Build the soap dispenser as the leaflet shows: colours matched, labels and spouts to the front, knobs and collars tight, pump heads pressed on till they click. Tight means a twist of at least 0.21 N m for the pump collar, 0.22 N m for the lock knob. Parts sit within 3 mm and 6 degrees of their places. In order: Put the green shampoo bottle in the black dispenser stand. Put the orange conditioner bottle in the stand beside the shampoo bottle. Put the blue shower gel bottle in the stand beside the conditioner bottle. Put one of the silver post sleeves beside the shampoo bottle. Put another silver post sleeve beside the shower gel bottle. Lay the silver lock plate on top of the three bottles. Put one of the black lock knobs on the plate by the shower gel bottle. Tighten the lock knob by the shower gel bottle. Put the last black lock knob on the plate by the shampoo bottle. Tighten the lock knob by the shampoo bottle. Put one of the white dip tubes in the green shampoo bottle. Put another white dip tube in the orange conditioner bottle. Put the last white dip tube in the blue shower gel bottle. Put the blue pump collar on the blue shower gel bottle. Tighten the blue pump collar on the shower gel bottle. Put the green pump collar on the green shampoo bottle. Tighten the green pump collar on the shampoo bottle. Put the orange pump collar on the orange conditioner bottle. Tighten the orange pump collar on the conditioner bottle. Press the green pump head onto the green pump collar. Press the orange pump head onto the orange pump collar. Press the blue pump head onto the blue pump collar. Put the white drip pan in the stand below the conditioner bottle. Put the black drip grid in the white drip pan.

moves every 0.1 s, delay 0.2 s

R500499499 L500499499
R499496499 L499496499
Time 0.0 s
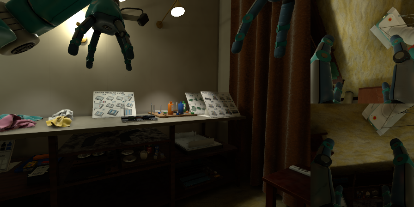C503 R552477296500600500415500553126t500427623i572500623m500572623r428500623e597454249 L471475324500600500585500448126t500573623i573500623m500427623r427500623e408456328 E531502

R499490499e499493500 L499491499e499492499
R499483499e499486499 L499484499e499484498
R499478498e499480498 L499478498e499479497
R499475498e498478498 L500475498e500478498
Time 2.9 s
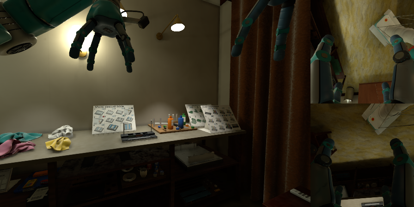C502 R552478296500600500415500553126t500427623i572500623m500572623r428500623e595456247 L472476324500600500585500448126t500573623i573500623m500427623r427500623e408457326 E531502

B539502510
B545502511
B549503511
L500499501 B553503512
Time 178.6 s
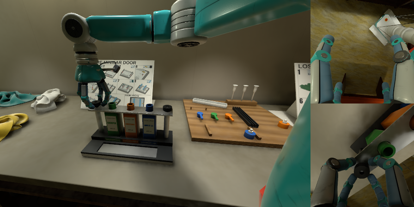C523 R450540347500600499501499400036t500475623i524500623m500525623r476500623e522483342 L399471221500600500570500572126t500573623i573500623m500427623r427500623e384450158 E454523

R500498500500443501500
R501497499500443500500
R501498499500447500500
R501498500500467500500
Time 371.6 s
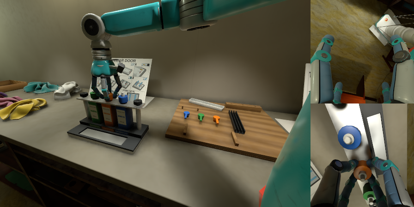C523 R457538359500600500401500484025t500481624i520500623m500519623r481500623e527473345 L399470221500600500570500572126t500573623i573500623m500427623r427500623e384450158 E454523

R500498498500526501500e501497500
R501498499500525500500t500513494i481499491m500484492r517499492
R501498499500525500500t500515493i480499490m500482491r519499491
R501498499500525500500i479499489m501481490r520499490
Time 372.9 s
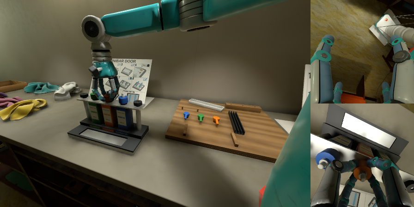C523 R457539359500600500424500565025t500481623i520500623m500520623r482500623e527474345 L399471221500600500570500572126t500573623i573500623m500427623r427500623e384450158 E454523

R500498499500516500500
hold
hold
Rt500512495i484499493m501485493r516499493
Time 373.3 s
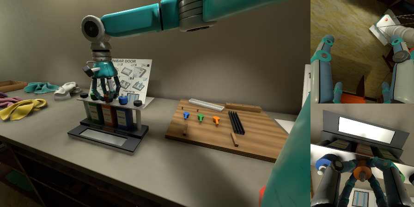C523 R457539358501600500438500578025t500481623i520500623m500520623r481500623e527474345 L399472221500600500570500572126t500573623i573500623m500427623r427500623e384450158 E454523

Rt500504498i494500498m500495498r506500498
R501499500t500499500i501500500m500501500r499500500
Rt500498500i502500500m500502500r498500500
Rt500497500i503500500m500503500r497500500
Rt500496500i504500500m500504500r497500500
Rt500493500i507500500m500507500r493500500
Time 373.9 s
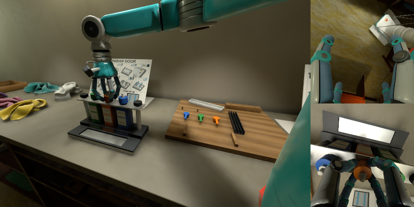C523 R457539359500600500438500579029t500479624i522500624m500522623r479500624e527474345 L399472221500600500570500572126t500573623i573500623m500427623r427500623e384450158 E454523

Ri505500499m500505500r494500499
Rt500497499m500502500r496500499
Ri501500500
hold
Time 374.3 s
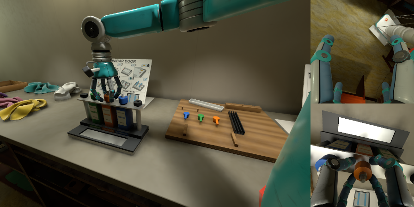C523 R457539359500600500439500579039t500474624i526500624m500527623r475500624e527474345 L399472221500600500570500572126t500573623i573500623m500427623r427500623e384450158 E454523

R500497499
R500496499
R501494499
R501491499
R501485499
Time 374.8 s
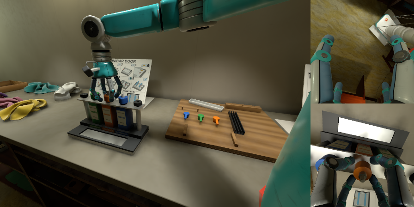C523 R457539359500600500439500579042t500472623i528500623m500528623r472500623e527474345 L399472221500600500570500572126t500573623i573500623m500427623r427500623e384450158 E454523

R501482499
R500487499
hold
hold
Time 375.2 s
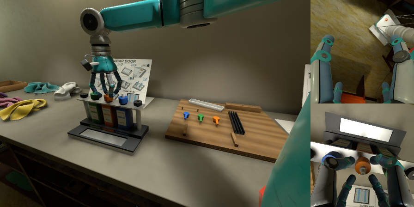C523 R457535359500600500439500579042t500472623i528500623m500528623r472500623e528471345 L399472221500600500570500572126t500573623i573500623m500427623r427500623e384450158 E454523

hold
R506487500t500499500m500501500r499500500
R513477501e514485504 Le500500500
R529478505e529485508
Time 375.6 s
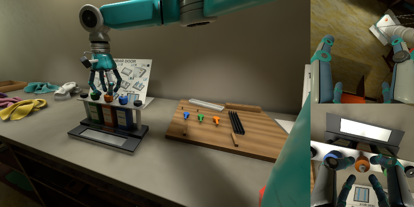C523 R457533358500600500439500579042t500472623i528500623m500528623r472500623e528471345 L399472221500600500570500572126t500573623i573500623m500427623r427500623e384450158 E454523

R544486507e544489510
R552497508499502500500e550494509
R554505509499504500500e553496505
R554511509500504500500
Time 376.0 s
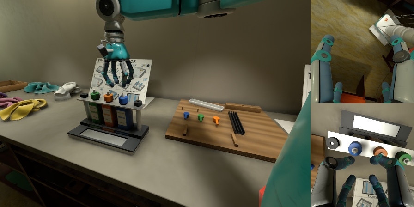C523 R471525361500600500439500580044t500471623i528500623m500528623r471500623e540466348 L399472221500600500570500572126t500573623i573500623m500427623r427500623e384450158 E454523

R553514508500504500500
R552515508500504500500
R552517508500504500500
R551518508500505500500
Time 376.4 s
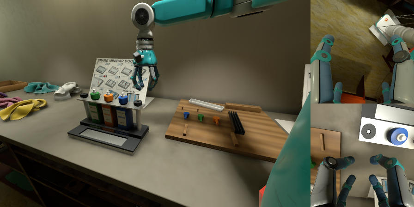C523 R495531365500600500445500583044t500471623i528500623m500528623r471500623e562465349 L399471221500600500570500572126t500573623i573500623m500427623r427500623e384450158 E454523

R551519508500505500500
R551520508500504500500
R551520508500504499500
R551520509500504499500
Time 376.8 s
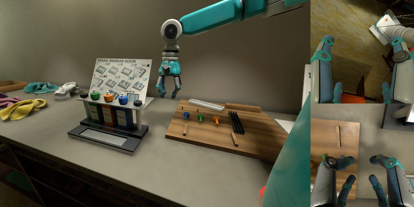C523 R517540368500600500450500587044t500471623i528500623m500528623r471500623e580464345 L399472221500600500570500572126t500573623i573500623m500427623r427500623e384450158 E454523

R551520508500504500500
R549520508500504500500
R546518507500504500500
R537514506500504500500
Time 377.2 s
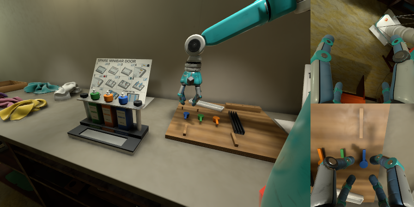C523 R540550372500600500456500590044t500471623i528500623m500528623r471500623e593463339 L399472221500600500570500572126t500573623i573500623m500427623r427500623e384450158 E454523

R526509504
R514504502500501500500
hold
hold
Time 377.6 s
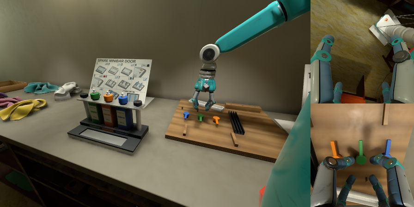C523 R554556374500600500460500592044t500471623i528500623m500528623r471500623e599461335 L399472221500600500570500572126t500573623i573500623m500427623r427500623e384450158 E454523

hold
hold
hold
R499499499
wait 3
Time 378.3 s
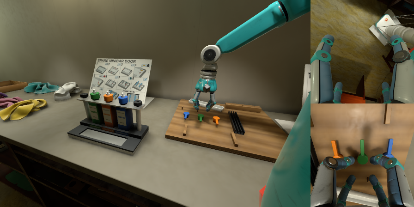C523 R554556374500600500460500592044t500471623i528500623m500528623r471500623e599461335 L399472221500600500570500572126t500573623i573500623m500427623r427500623e384450158 E454523

R501507500500499500500
R500516501500498500500
R500519501500497500500e493509506
R500518501e492507506
R500514500
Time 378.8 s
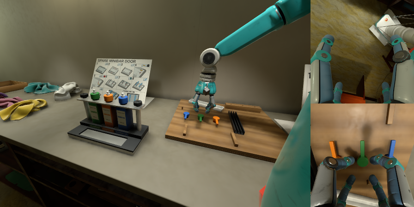C523 R554560374500600500459500591044t500471623i528500623m500528623r471500623e598463336 L399472221500600500570500572126t500573623i573500623m500427623r427500623e384450158 E454523

R501510499
R501505499
hold
hold
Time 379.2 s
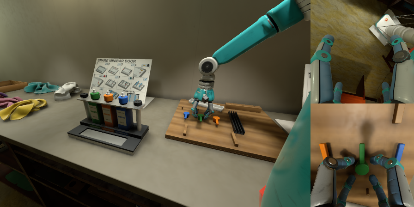C523 R554566375500600500457500590044t500471623i528500623m500528623r471500623e596466338 L399471221500600500570500572126t500573623i573500623m500427623r427500623e384450158 E454523

hold
Rt500504500i494500500m500495500r504500500
hold
Rt500504500i494500500m500495500r504500500
Rt500504500i494500500m500495500r504500500
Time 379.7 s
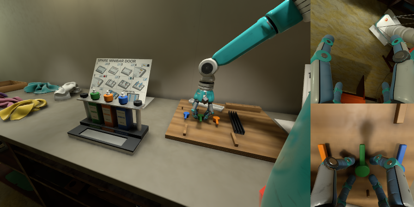C523 R554567374500600500457500590042t500472623i527500623m500528623r472500623e595467338 L399471221500600500570500572126t500573623i573500623m500427623r427500623e384450158 E454523

Rt500504500i494500500m500495500r504500500
Rt500504501i494500500m500495500r504500501
Rt500504500i494500499m500495500r504500500
Rt500505500i499500499m500495500r505500500
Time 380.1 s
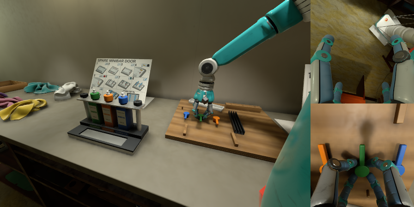C523 R554567374500600500457500590029t500478623i519500624m500521623r477500623e595467338 L399471221500600500570500572126t500573623i573500623m500427623r427500623e384450158 E454523

Rt500506500m500497500r506500500
Rt500501499i496500498r502500499
Rt500508495i484500493m500486493r512500494
Rt500515491i475500486m500476486r521500487
Ri477500488m500478487r520500489
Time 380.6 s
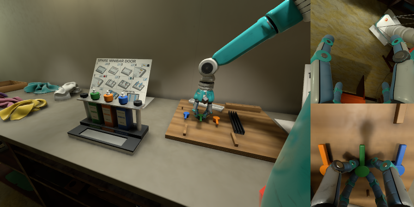C523 R554567374500600500457500590024t500481624i519500624m500519624r481500624e595467338 L399471221500600500570500572126t500573623i573500623m500427623r427500623e384450158 E454523

Rt500514493
hold
Ri477500487m500478487r520500489
Rt500515493r521500489
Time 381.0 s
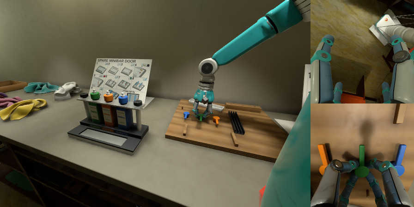C523 R554567374500600500457500590021t500482623i517500623m500517623r482500623e595467338 L399471221500600500570500572126t500573623i573500623m500427623r427500623e384450158 E454523

Rt500515492i476500486m500477486r521500488
Rt500516492r522500488
Ri475500485m501476485r522500487
Rt500516491r523500487
R502498501t500517491i474500485m501475485
Ri474500484r524500486
Rt500518490i472500483m501473483r525500485
Rt500519489i471500482m501472482r526500484
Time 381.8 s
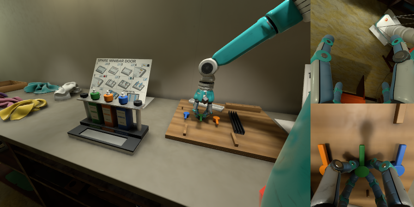C523 R554567375500600500457500590021t500482623i517500623m500517623r482500622e595467338 L399471221500600500570500572126t500573623i573500623m500427623r427500623e384450158 E454523

Rm501472482
R501496500m501472482
R499486500
R493475500
R476470498
R458470497
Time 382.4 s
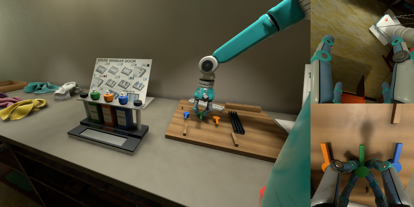C523 R553564375500600500457500590021t500482622i516500623m500517623r482500622e596466338 L399471221500600500570500572126t500573623i573500623m500427623r427500623e384450158 E454523

R449472496
R448474496 L500498500
R448474495
R447475495
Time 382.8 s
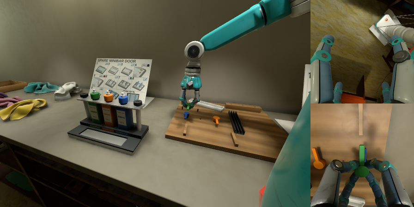C523 R535552374500600500457500590021t500483622i516500623m500517623r482500622e592464340 L399471221500600500570500572126t500573623i573500623m500427623r427500623e384450158 E454523

R447475496
R447476496e462499511
R447476496m501472482
R447476495m501472482
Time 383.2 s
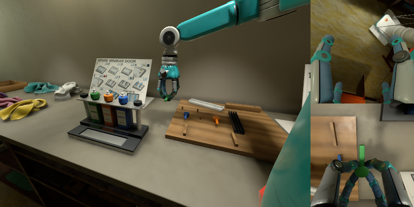C523 R512541372500600500457500590021t500483622i516500623m500517623r482500622e578466346 L399471221500600500570500572126t500573623i573500623m500427623r427500623e384450158 E454523

R447477495m501472482
R447477496m501472482
R447477495500501501500m501472482
R446479495m501472482
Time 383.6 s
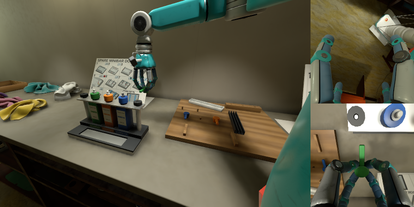C523 R488532370500600500457500590021t500483622i516500623m500517623r482500622e559466349 L399471221500600500570500572126t500573623i573500623m500427623r427500623e384450158 E454523

R445481495m501472482
R445483495m502472482
R446488495m502472482
R449494496m502472482
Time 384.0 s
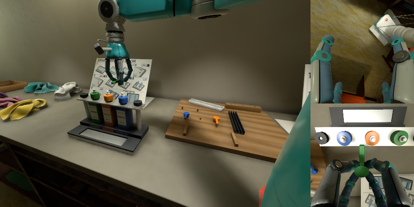C523 R464524369500600500458500591021t500483622i516500623m500517623r482500622e536466347 L399471221500600500570500572126t500573623i573500623m500427623r427500623e384450158 E454523

R463504497m502472482
R479511498m502472482
R493509500m502472482
R499502500m502472482
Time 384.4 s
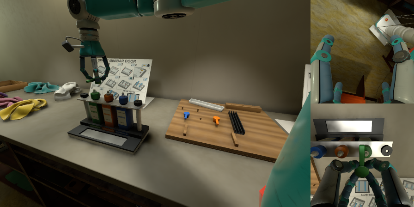C523 R445524367500600500458500591021t500483622i516500623m500517623r482500622e511468336 L399471221500600500570500572126t500573623i573500623m500427623r427500623e384450158 E454523

Ri472500482m502472482
Rm502472482
Rm502472482
R500499498m502472482
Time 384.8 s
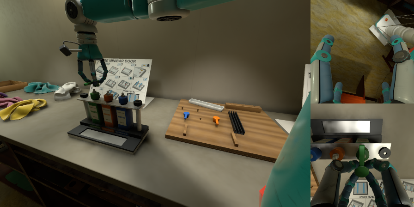C523 R443526367500600500458500591021t500483622i516500623m500517623r482500622e508470334 L399471221500600500570500572126t500573623i573500623m500427623r427500623e384450158 E454523

R498499496m502472482
R497499494m502472482
R498498494m502472482
R498498495m502472482
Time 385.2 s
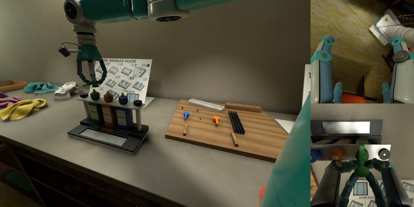C523 R442526366500600500458500591021t500483622i516500623m500517623r482500622e508470334 L399471221500600500570500572126t500573623i573500623m500427623r427500623e384450158 E454523

R499500496m502472482
R500502497m502472482
R501504499m502472482
R501504500m502472482
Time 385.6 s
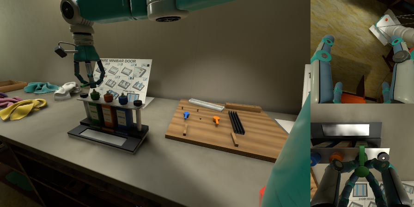C523 R441526364500600500458500591021t500483622i516500623m500517623r482500622e507470334 L399471221500600500570500572126t500573623i573500623m500427623r427500623e384450158 E454523

R500504500m502472482
R500504499m502472482
R501499500m502472482
R501498500m502472482
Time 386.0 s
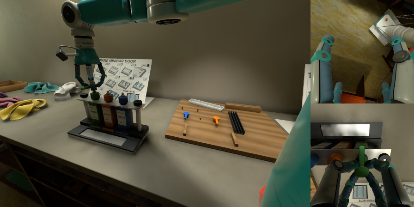C523 R441529365500600500458500591021t500483622i516500623m500517623r482500622e507472334 L399471221500600500570500572126t500573623i573500623m500427623r427500623e384450158 E454523

Rm502472482
Rm502472482
Rm502472482
Rm502472482
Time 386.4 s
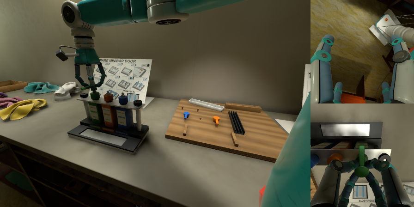C523 R441529364500600500458500591021t500483622i516500623m500517623r482500622e507472334 L399471221500600500570500572126t500573623i573500623m500427623r427500623e384450158 E454523

Rm503472482
R500500500m503472482
R501502500m503472482
R501504499m503472482
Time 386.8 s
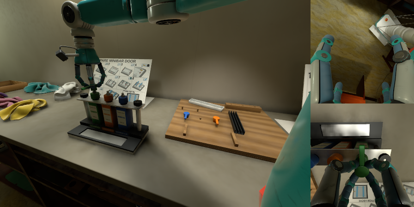C523 R441529365500600500458500591021t500483622i516500623m500517623r482500622e507472334 L399471221500600500570500572126t500573623i573500623m500427623r427500623e384450158 E454523

R501506500m503472482
R500507500m503472482
R500507500m503472481 L500499500
R501507500m503472481
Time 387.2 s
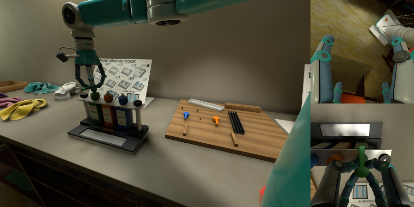C523 R441530365499600500458499591021t500483622i516500623m500517623r482500622e507472334 L399471221500600500570500572126t500573623i573500623m500427623r427500623e384450159 E454523

Rm503472482
Rm503472482
Rt501519489m503472482
Rt501519489m503472482
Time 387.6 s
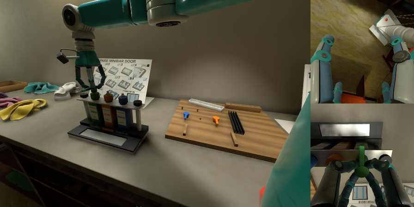C523 R441530365499600501458499591021t500483622i516500623m500517623r482500622e507473334 L399471221500600500570500572126t500573623i573500623m500427623r427500623e384450158 E454523

R501502500t501519489m503472482
R501500500t501519489m503472482
R500499500500499499500t501519489m503472482
R500498499500498499500t501519489m503472482
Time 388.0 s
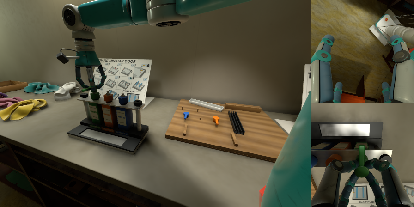C523 R441530365499600500458499591021t500483622i516500623m500517623r482500622e507473334 L399471221500600500570500572126t500573623i573500623m500427623r427500623e384450158 E454523

R501498499500498500500t501519489m503472482
Rt501519489m503472482
Rt501519489m503472482
Rt501519489m503472482
